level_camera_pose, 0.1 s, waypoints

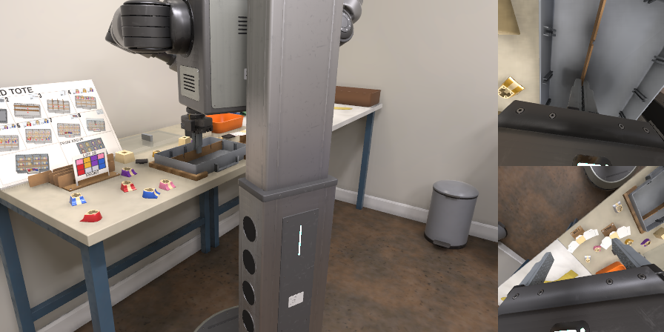R 170 110 1474, 0 100 0, -87 0 -50, 110. L -180 387 1270, 0 100 0, 81 0 -58, 2. Base. Camera 425, 0 33 94, 100 -1 0
R543528619500600500413500450110 L455597568500600500581500442002 B500500500

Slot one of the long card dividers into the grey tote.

R542527619 L455598568500600500581500442000
